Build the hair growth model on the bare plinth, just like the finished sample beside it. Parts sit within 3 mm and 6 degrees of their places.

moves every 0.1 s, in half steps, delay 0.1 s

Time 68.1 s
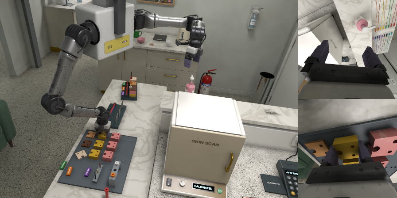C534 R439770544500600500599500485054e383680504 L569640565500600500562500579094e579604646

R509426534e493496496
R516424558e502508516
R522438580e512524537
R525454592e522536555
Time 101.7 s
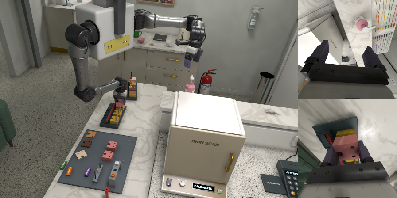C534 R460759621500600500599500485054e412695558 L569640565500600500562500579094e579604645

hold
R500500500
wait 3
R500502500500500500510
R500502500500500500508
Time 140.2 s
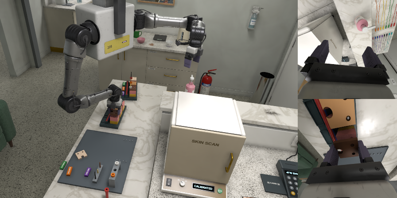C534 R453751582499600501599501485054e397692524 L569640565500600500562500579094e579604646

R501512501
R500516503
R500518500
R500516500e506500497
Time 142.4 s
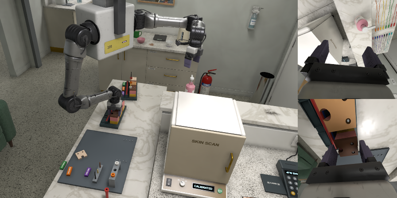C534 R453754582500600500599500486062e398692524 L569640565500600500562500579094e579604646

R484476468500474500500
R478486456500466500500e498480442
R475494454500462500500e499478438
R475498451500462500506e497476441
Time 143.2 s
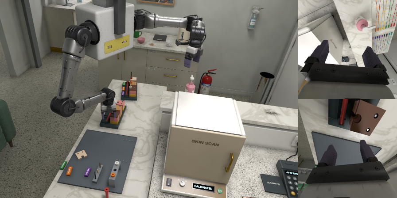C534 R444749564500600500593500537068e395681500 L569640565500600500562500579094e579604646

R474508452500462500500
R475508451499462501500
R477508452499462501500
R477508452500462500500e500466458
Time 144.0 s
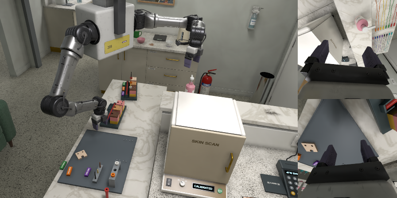C534 R434752544500600500560500580068e393669484 L569640565500600500562500579094e579604645

R475508454500462500500
R475510454500462500500
R475508451500462500500
R475508451500462500500
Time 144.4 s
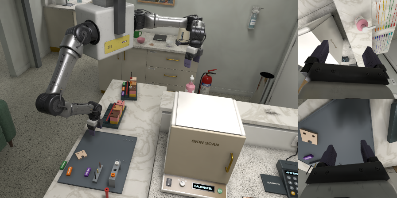C534 R428754533500600500534500594068e391662477 L569640565500600500562500579094e579604646

R474510452500462500500e501470476
R475510454500462500500
R477510452500462500500
R475510454499464501500
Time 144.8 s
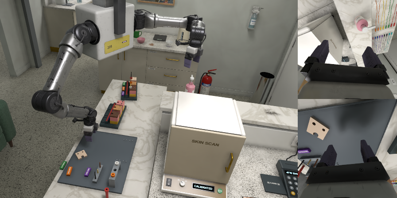C534 R423756523500600500505500600068e391655472 L569640565500600500562500579094e579604646

R475512454500462500500
R475514454500462500500
R475516454500462500500
R478520456500464500500
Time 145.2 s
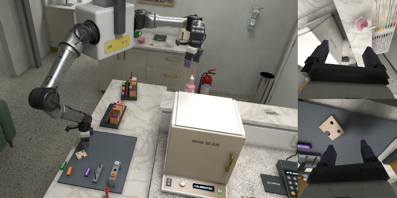C534 R417759512500600500476500597068e390649469 L569640565500600500562500579094e579604646

R481522462500466500500e499496499
R483522469500470500500
R487522479500476500500
R494520486500482500500
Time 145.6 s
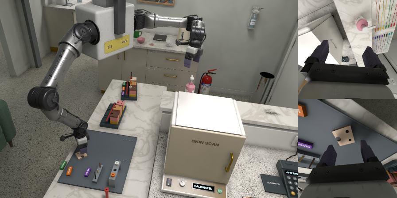C534 R413764504500600500452500587068e390648468 L569640565500600500562500579094e579604645

R499516493499488501500
R499510499499492501500e500508506
R500506500
hold
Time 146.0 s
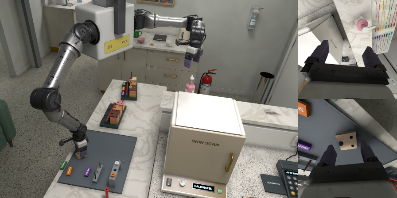C534 R412767502500600500442500582068e392649468 L569640565500600500562500579094e579604646

hold
hold
hold
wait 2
R499506499
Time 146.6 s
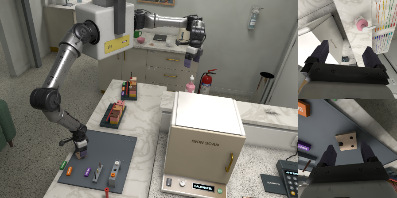C534 R412768502500600500442500582068e391650469 L569640565500600500562500579094e579604646

R499516499
R497526500500502497500
R499530501
R500524500
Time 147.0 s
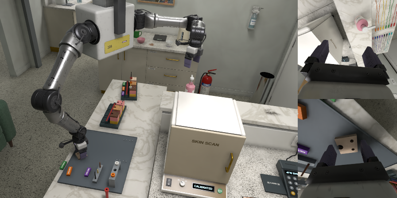C534 R411772502501600500443501582068e392652470 L569640565500600500562500579094e579604646

R501514499
hold
hold
R500500500500500500477
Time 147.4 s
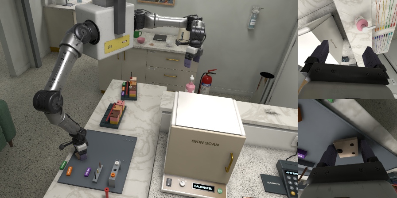C534 R411774502501600500443501582068e393655472 L569640565500600500562500579094e579604646

hold
hold
hold
hold
hold
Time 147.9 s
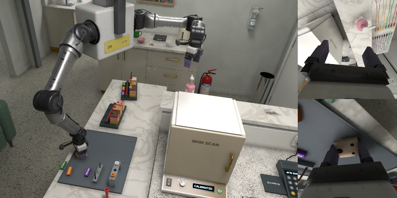C534 R411774501501600500443501582054e393655472 L569640565500600500562500579094e579604646

hold
hold
R500490500
R501478501
R504466510500506500500
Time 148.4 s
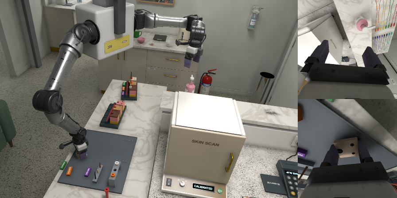C534 R412772502501600500443501582053e392653471 L569640565500600500562500579094e579604646

R509458523500514500500
R515458539500524500500
R520462551500532500500
R525470561501536501500e497512509
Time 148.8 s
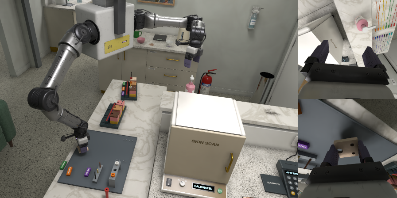C534 R415763510501600499458501591053e388651470 L569640565500600500562500579094e579604646

R526476565501536501500e503522511
R528480566500536500500e503528517
R525484566500536500500e503532523
R528486566500536500500e506534525
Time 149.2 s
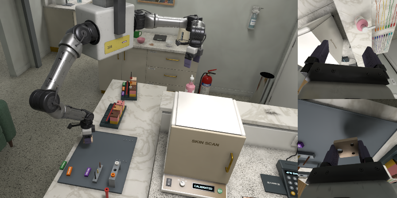C534 R420759522500600500481500598053e388655473 L569640565500600500562500579094e579604646

R529486568500536500500e509538528
R526488568500536500500e509540531
R525488566500536500500e506540534
R526488568500536500500e508542538
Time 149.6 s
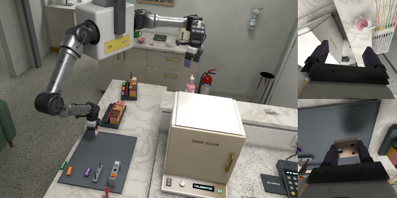C534 R425756537500600500509501600053e390663479 L569640565500600500562500579094e579604645

R528488566500536500500e509542539
R528488566500536500500e509542542
R526486568500538500500e509542548
R526486568501538499500e509540551
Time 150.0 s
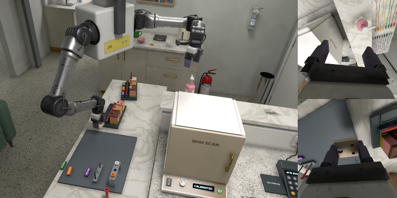C534 R432753552499600499537501593053e392672488 L569640565500600500562500579094e579604645

R528488566501536499500
R528488566500536500500
R526488568500536500500
R526488568500536500500e512536562
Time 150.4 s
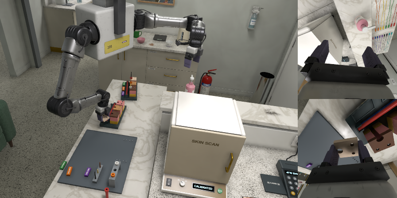C534 R437750567500600500561500579053e393681500 L569640565500600500562500579094e579604645

R528486566500536500500
R528486566500536500500
R525488566500536500500
R526488568500536500500e511524572
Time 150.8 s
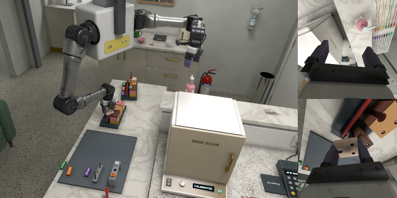C534 R444747583500600500583500556053e395690519 L569640565500600500562500579094e579604645

R528486566500536500500e514520572
R528486566500536500500e512518576
R526488568500536500500e509514579
R526490568500536500500e509510579
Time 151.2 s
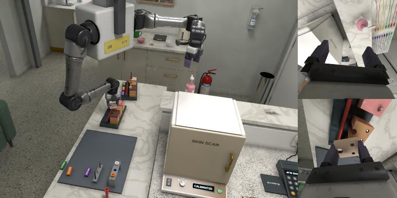C534 R450745598499600500595501531053e398694536 L569640565500600500562500579094e579604645

R528492569500536500500e511506580
R528496566500536500500e512504579
R526500565501534499500e512500576
R523508556501532499500e511496566
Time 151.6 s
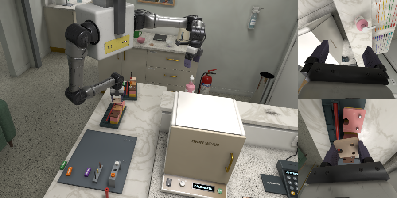C534 R455744611499600500600501507053e400695549 L569640565500600500562500579094e579604645

R519516549500528500500e512494556
R515524534500522500500
R509526520501514499500
R503522508501508499500
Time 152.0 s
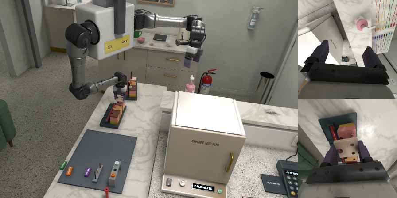C534 R459748621499600500599501487053e402694562 L569640565500600500562500579094e579604645

R500516503
R500510500
hold
hold
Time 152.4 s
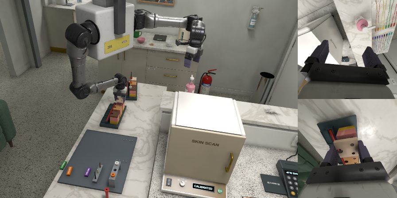C534 R459751622500600501599500485053e403694563 L569640565500600500562500579094e579604645

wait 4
R501504501497500503500
R501510501
R501516501
R500518500
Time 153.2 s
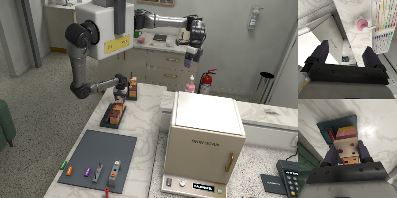C534 R459752622499600500599501485053e404694564 L569640565500600500562500579094e579604646

R500516500
R500512500
R500506500
hold
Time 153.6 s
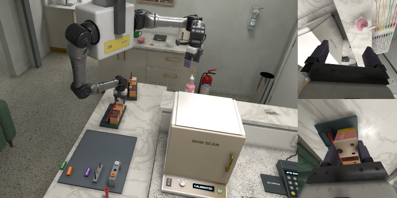C534 R459755622499600500599501485053e404694564 L569640565500600500562500579094e579604646

hold
hold
hold
R500500500500500500510
R500500500500500500509
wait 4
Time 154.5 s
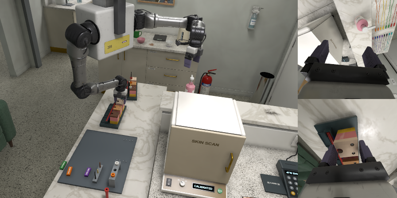C534 R459756622499600499599501485063e404694564 L569640565500600500562500579094e579604646

hold
hold
R500490500
R500480497
R496468482e491502480
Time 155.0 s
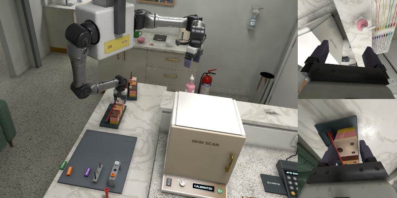C534 R460754622499600500599501485062e404693564 L569640565500600500562500579094e579604646

R492460462e484504465
R485468432e473504445
R479482410e464502428
R479494396e461498417
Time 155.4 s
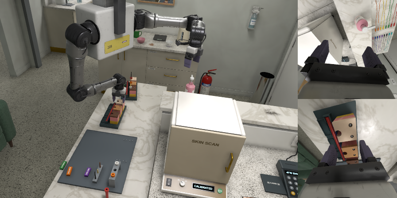C534 R457747611499600500599501485062e400694557 L569640565500600500562500579094e579604646

R480502394500500500472e462494418
R479504396e464490417
R476506396e464484417
R479506396e465478418
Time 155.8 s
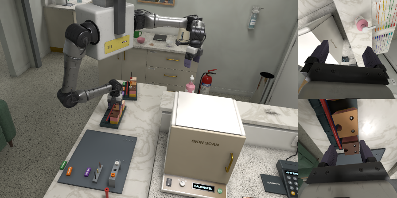C534 R452747588499600500599501485062e391693538 L569640565500600500562500579094e579604646

R479508396e467474420
R479508396e468470421
R478506397e468466424
R478506397e469460425
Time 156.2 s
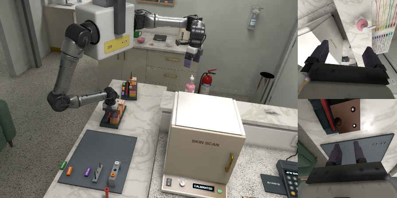C534 R448748565499600500599501485034e384687521 L569640565500600500562500579094e579604646

R479506396499500499500e472458428
R479506396e474454432
R478506397e477452435
R478506397e478452439
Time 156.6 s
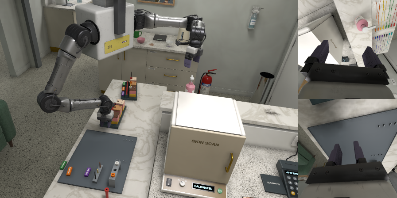C534 R443750539499600499599500485034e376675501 L569640565500600500562500579094e579604646

R478508397e480450444
R478506397e484450448
R479506396
R478506397
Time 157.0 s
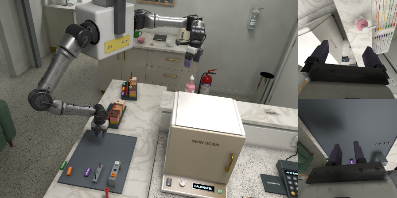C534 R438751519499600499599500485034e373667492 L569640565500600500562500579094e579604646

R478506397
R479508396
R478510397
R479514398
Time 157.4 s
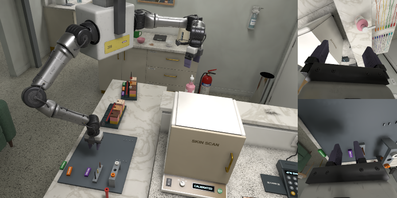C534 R433753496499600500599501485034e371657484 L569640565500600500562500579094e579604646

R481520403e508478477
R484530417501500499500e514490483
R485538432
R490542456
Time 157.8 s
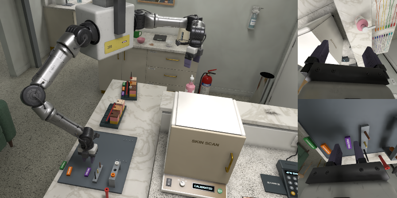C534 R429759474500600500599500485034e373653479 L569640565500600500562500579094e579604645

R494540475
R497530489
R499518496
R500508500
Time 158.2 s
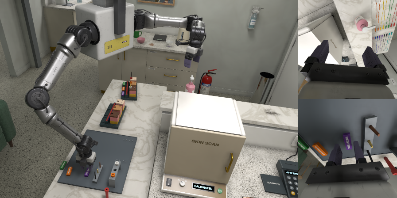C534 R428766470500600500599500485034e376657480 L569640565500600500562500579094e579604645

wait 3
R500500500
hold
hold
R501508501
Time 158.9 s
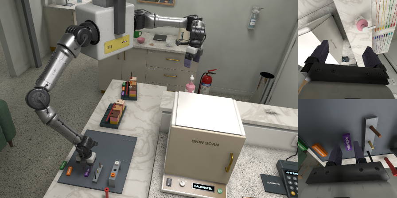C534 R428766470500600500599500485034e376658480 L569640565500600500562500579094e579604645

R501516501
R503526503
R501530501
R500524503
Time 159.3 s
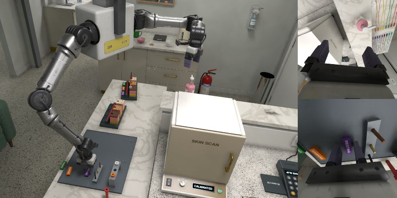C534 R429771471500600500599500485034e378660482 L569640565500600500562500579094e579604646

R500516500
hold
hold
R500500500500500500476
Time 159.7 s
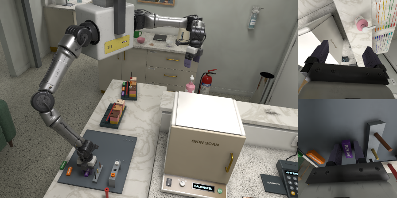C534 R429774471500600500599500485034e380663483 L569640565500600500562500579094e579604645

hold
R500500500
hold
hold
hold
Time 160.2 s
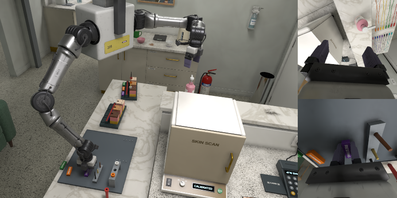C534 R429774471500600500599500485019e380663483 L569640565500600500562500579094e579604645

hold
hold
R500488500
R500476506
R499466524
